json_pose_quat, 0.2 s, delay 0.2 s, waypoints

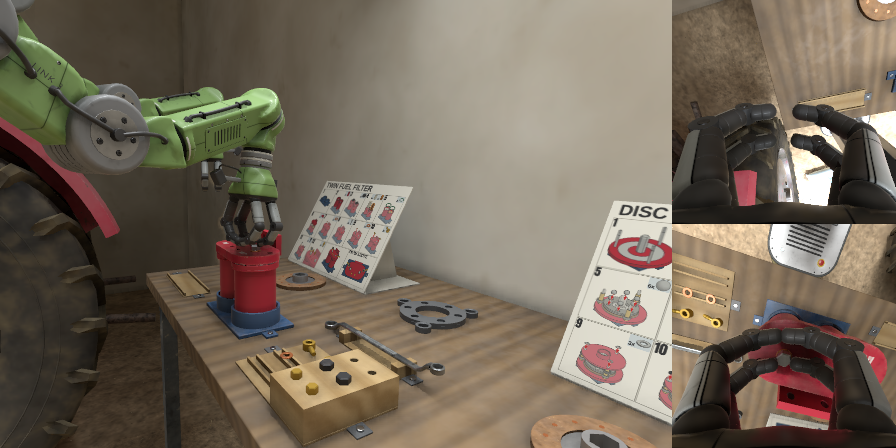R 460 -20 958, -13 -4 -99, -31 95 0, 0, tips 18 -8 131, 18 4 131, -18 14 131, -18 -15 131. L 529 458 1032, 0 0 -100, -24 -97 0, 15, tips 19 15 131, 18 -16 131, -18 -15 131, -18 16 131. Base. Camera 195 -734 1109, 54 83 -14, 84 -54 2
{"right": {"position": [0.460, -0.020, 0.958], "rotation": [0.069, 0.154, -0.986, 0.012], "gripper": 0.000, "thumb": [0.018, -0.008, 0.131], "index": [0.018, 0.004, 0.131], "middle": [-0.018, 0.014, 0.131], "ring": [-0.018, -0.015, 0.131]}, "left": {"position": [0.529, 0.458, 1.032], "rotation": [0.002, 0.993, -0.119, -0.002], "gripper": 0.015, "thumb": [0.019, 0.015, 0.131], "index": [0.018, -0.016, 0.131], "middle": [-0.018, -0.015, 0.131], "ring": [-0.018, 0.016, 0.131]}, "base": [0.000, 0.000, 0.000]}

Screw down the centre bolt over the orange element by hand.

{"right": {"position": [0.464, -0.005, 0.957], "rotation": [0.067, -0.330, -0.941, -0.022], "gripper": 0.001, "thumb": [0.018, -0.006, 0.129], "index": [0.018, 0.002, 0.129], "middle": [-0.018, 0.009, 0.129], "ring": [-0.018, -0.012, 0.129]}, "left": {"thumb": [0.019, 0.016, 0.131], "ring": [-0.018, 0.015, 0.131]}}
